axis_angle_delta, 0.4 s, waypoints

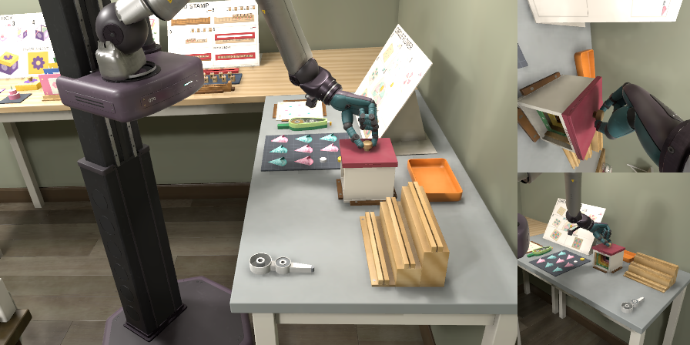R 555 266 135, 55 -51 -66, 69 73 1, 9, tips 15 29 124, 15 62 126, 7 45 63, -10 43 56, -22 42 51. Base. Camera 981 -693 669, -54 67 -50, 81 59 -8

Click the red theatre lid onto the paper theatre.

position: 0.0 0.0 -0.7; gripper: 0.0; thumb: 0.1 0.9 -0.2; index: 0.1 -0.9 -0.2; middle: 0.0 0.0 0.0; ring: 0.0 -0.1 0.0; little: 0.1 0.0 0.0
base: 0.0 0.0 0.0
